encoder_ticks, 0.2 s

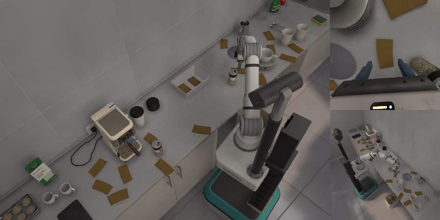R joints 55 48 78 0 55 96, 433 -525 67, 0 1 -100, -48 87 1, 74. Torso joints 543. Base. Camera -223 855 1534, 45 -40 -80, -76 -65 -11
2670,2592,2930,2052,2675,3142,74,543,0,0,2048

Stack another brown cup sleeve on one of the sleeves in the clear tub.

2672,2593,2931,2051,2674,3149,74,543,0,0,2048
